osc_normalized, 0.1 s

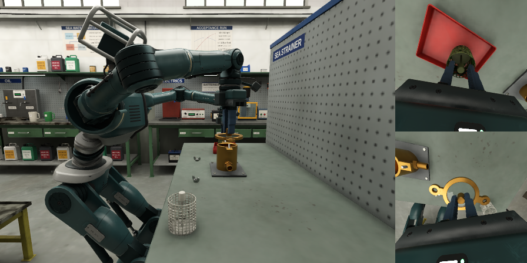R 476 -251 217, 0 -1 -100, 38 -92 1, 17. L 538 313 90, 0 1 -100, 15 -99 -1, 31. Base. Camera 372 -905 315, 1 99 -16, 100 -1 0

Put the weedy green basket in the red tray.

[0.000, 0.000, 0.000, 0.000, 0.000, 0.000, 0.84, -0.005, 0.003, 0.044, 0.000, 0.000, 0.000, 0.44, 0.000, 0.000, 0.000]
